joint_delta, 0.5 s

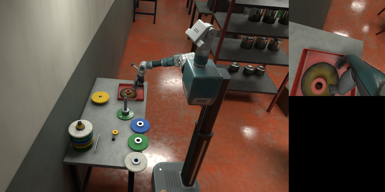R joints -16 61 2 72 67 -57 101, 376 -563 52, 44 49 -76, -28 -72 -63, 61, tips 17 7 124, 21 87 127, 5 80 127, -10 40 66, -21 39 60. Torso joints 855. Base. Camera 462 1032 1246, -9 -77 -63, -100 6 6

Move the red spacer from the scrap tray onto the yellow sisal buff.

R483515512523499488519506t499494500i500499499m499501499l500500500 B500500500
